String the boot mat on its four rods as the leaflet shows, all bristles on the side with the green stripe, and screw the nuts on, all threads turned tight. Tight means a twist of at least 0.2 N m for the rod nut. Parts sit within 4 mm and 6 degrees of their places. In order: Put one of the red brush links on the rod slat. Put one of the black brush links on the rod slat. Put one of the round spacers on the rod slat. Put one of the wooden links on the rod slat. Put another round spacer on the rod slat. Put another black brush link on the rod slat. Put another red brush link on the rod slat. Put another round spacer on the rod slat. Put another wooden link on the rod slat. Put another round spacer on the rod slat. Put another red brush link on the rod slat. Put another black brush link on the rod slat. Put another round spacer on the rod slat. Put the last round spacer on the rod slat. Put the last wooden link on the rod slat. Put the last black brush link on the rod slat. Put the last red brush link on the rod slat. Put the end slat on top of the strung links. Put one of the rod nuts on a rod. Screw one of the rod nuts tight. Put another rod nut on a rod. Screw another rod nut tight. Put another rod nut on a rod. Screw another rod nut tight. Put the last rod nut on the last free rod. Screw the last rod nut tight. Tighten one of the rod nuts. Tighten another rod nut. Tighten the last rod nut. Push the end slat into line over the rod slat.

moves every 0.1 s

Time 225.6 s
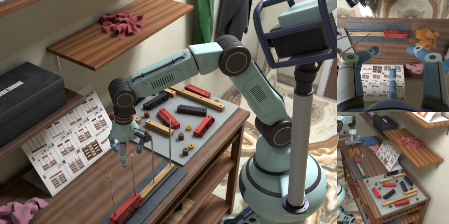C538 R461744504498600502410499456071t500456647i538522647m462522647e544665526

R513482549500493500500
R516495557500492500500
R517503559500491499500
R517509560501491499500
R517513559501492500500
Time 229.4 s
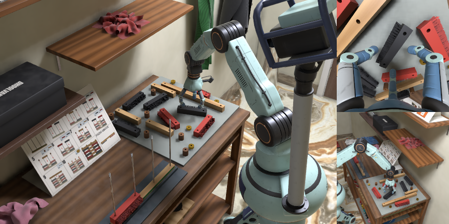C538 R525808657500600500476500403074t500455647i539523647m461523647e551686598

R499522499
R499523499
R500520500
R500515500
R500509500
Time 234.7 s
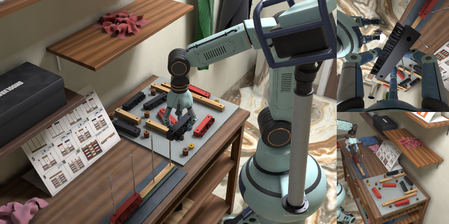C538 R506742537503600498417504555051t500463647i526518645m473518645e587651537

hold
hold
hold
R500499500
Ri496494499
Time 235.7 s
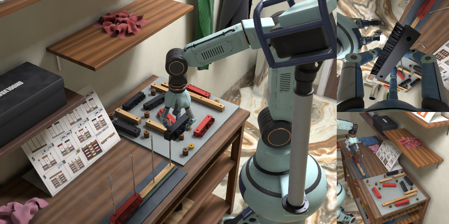C538 R504741537503600497418504557051t500463647i526518646m473518645e585651537

R480503514
R477504516
R476505518501501501500
R478506516
R481506513
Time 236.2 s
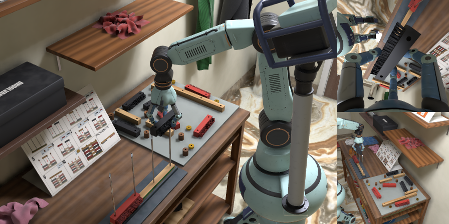C538 R492744546503600497418504558051t500463647i526518646m473518645e573652538

R487507509
R493508505
R498507502
R500504500
hold
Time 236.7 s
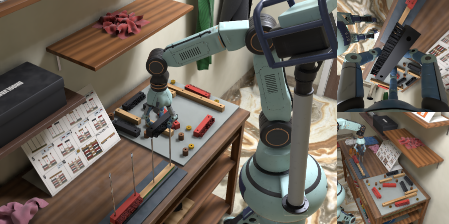C538 R489748548502600497418503558051t500463647i526518646m473518645e568654539

hold
R500500500
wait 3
R500502500
R500504500
R500504500
R500505500500500501500
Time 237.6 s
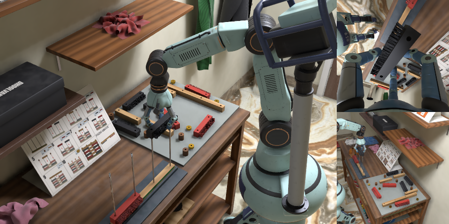C538 R489749548502600498418503558051t500463647i526518646m473518645e568654539

R500505500
R501505500i496493498m503495499
R500505500
R500504500
R500502500i495495498m504495498
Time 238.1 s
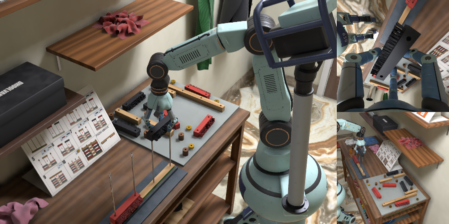C538 R489752548501600498418503558051t500463647i526517646m473518646e567654539

hold
R500500500
hold
R500501500
R500506500
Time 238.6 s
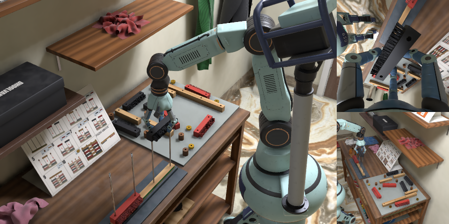C538 R489753548501600498418503558050t500463647i526518646m473518645e567654539

R500514500
R500526500
R500535500500500499500
R500540500
R499543500
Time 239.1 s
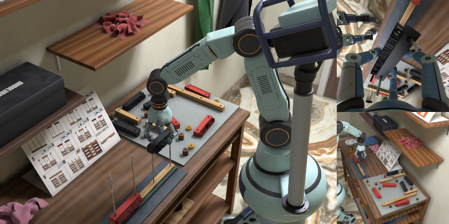C538 R489770548503600497418504558050t500463647i526518645m473518645e559657540

R500545500i496494498m504496499
R500544500
R500544500
R500545500
R500544500
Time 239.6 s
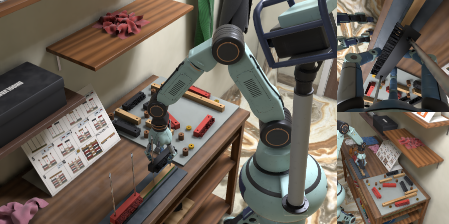C538 R489796548503600497418504557050t500463647i526518645m474518645e544664542

R500542500501500501500
R500535500
R500528500
R500517500i497493499m503495499
R500508500
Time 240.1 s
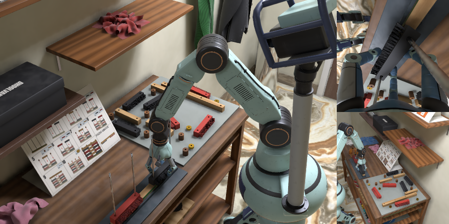C538 R489811548502600498418503557050t500463647i525518645m474518645e532673543

R500503500i496495499
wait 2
Rt500506499i497496499m502497499
Rt500502500i499499500m501499500
Rt500499500i501500500m499501500
Rt500497500i503501500m497502500
Rt500495500i505502500m495502500
Rt500494500i510504501m492503501
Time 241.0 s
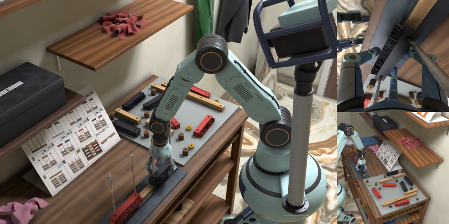C538 R489811548502600498418503557056t500460647i528519646m472519645e531673543

Rt500498500i508503501m493502501
Ri506501501
Rm497500501
Rt500501500m498500500
hold
hold
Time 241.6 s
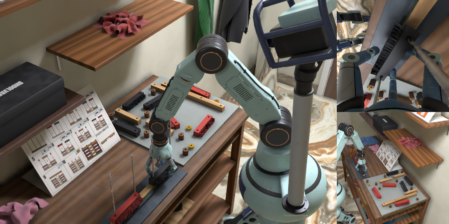C538 R489811548502600498418503557067t500458647i536521647m464521646e531673543

R500493500
R500483500
R501468500
R501455500
R500446500
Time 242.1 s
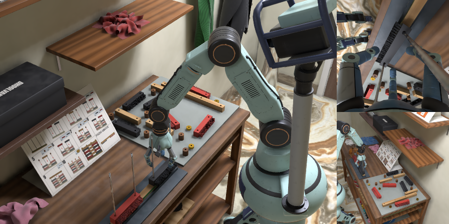C538 R489795548501600498418502557068t500458647i536521647m464521646e541666542

R500442500
R500439500
R500440500
R500440500
R500440501
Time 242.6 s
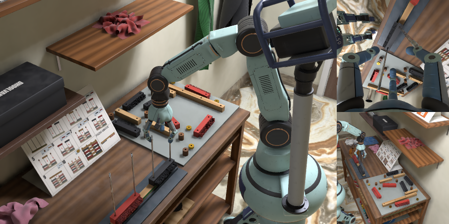C538 R489762548501600498418502558068t500458647i536521647m464521646e561656540

R498446507499499499500
R496456517500497499500t500507500i494497500m505497501
R494475532500494500500t500513500i489494500m510494501
R492492544500491500500t500513500i489494500m510494500
R491509551500490500500t500502499i498498499m502498499
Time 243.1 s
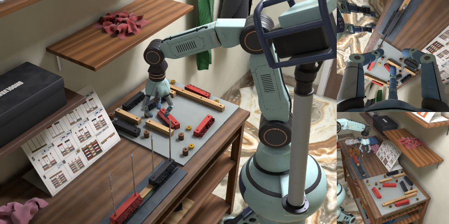C538 R486746564502600498413503548046t500470647i526516647m472516647e565655541

R492521553501489500500t500506499i493496498m507496498
R494530552501489501500t500503500i497498500m504498500
R495536551501489501500t500504499i496498499m504498499
R497540547501489501500t500506498i493496498m507496498
R498543546502489501500t500501500i499499500m501499500
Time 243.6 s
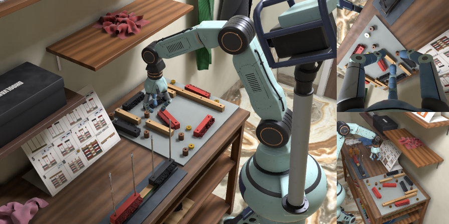C538 R483764591501600498404502529033t500475645i521512645m479513645e552661553

R498544544502489501500t500504499i496497499m504497499
R498545542501489501500t500497502i503502502m497501502
R497544542501489501500t500498501m498501501
R496544543501489500500
R494542545501489501500
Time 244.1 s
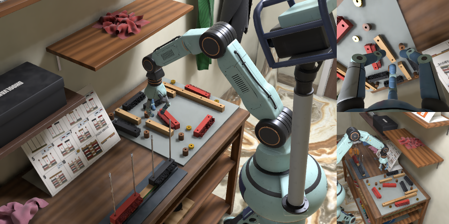C538 R482788615501600498400502508037t500473647i523513647m477513646e539675569

R492540546502489501500
R489534548502489501500
R486529550501489501500
R484521550501489501500
R484514546501491501500
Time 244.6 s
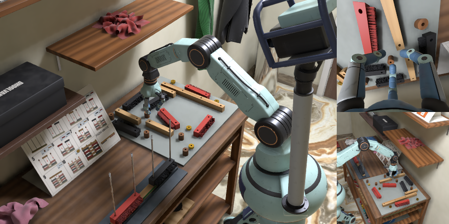C538 R475803642501600499401501488037t500473647i523513647m477513646e530696587

R487507533501493501500
R491503519501496501500
R495501508
hold
R500500500501500500500
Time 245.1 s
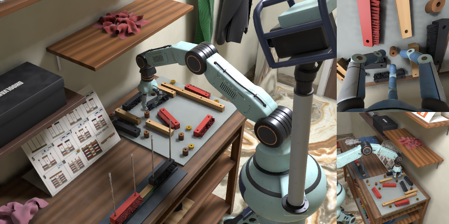C538 R472804649500600500402500483037t500473647i523513647m477513646e528706593

R500500500
hold
hold
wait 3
R498504501
R497509503
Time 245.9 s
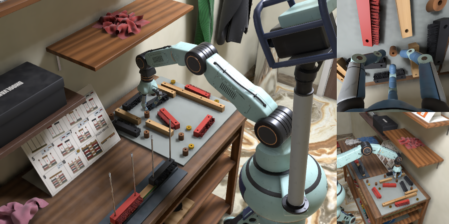C538 R471806649500600500402500483037t500473647i523513647m477513646e528707593

R496517505
R494522506
R495523504
R497521502
R499516501
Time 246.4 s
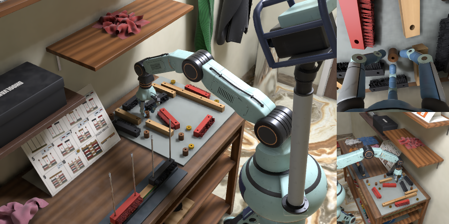C538 R469817652500600500402500483037t500473647i523513647m477513646e525717595

R500509500
R500504500
R500501500499499500500
R500500500
R500500500500500500500
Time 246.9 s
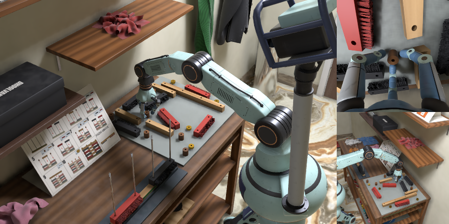C538 R469818652500600499402500482037t500473647i523513647m477513646e525719596

Rt500505500i495497500m504498500
hold
Rt500505500m504498500
Rt500505500i495497500m504498500
Rt500505500i495497500m504498500
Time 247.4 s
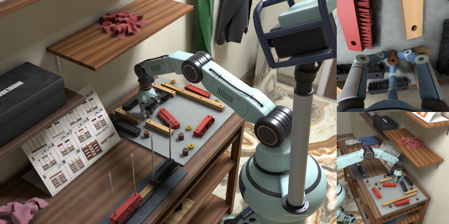C538 R469818652500600500402500482026t500479647i518511647m481511646e525718596

Rt500505500i495497500m504498500
Rt500501500i499499499m502499500
Rt500503498i495497497m504498498
hold
hold
hold
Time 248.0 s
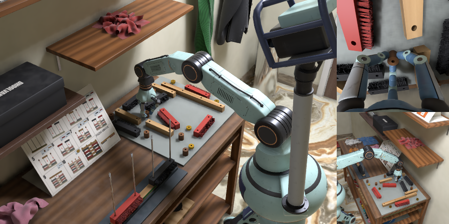C538 R469818652500600500402500482021t500482646i516509647m483510646e525718596

R501493499
R501485497
R501477488
R502473475500499500500
R503474460500498500500
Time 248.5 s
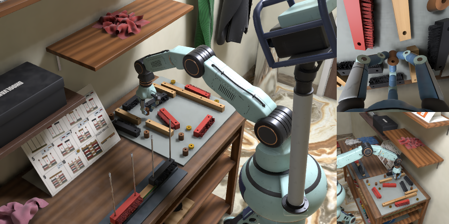C538 R470811648500600500402500482021t500482646i516509647m483510646e526708591

R504480449500498500500
R502482443499498500500
R500481441499497500500
R497480442499497500500
R495479441499497499500
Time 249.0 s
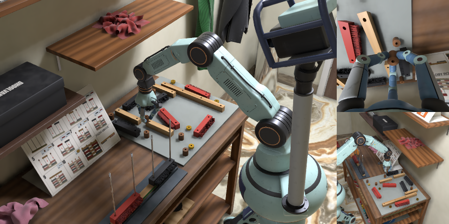C538 R470798615499600500403499477021t500482646i516509647m483510646e529686573

R494478442499498499500
R492476443499498500500
R490474444499497500500
R490474446499497499500
R489473446499497500500
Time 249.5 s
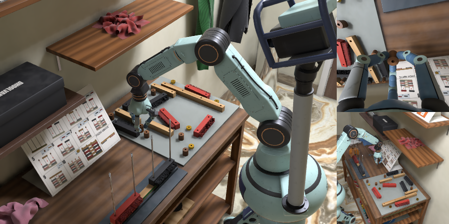C538 R466785584499600500404499472021t500482646i516509647m483510646e534674556

R488472445
R489472446500498500500
R489472446499497500500
R489471445499497500500
R489471445499497500500
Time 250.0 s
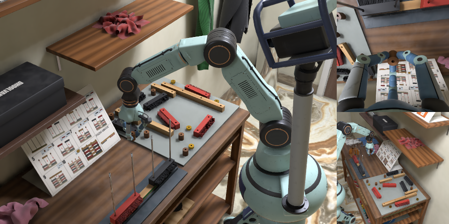C538 R460769554499600500406499467021t500482646i516509647m483510646e538668543

R490471446499497500500
R490472446499497500500
R491473446
R492473445499498500500
R493473445499497500500
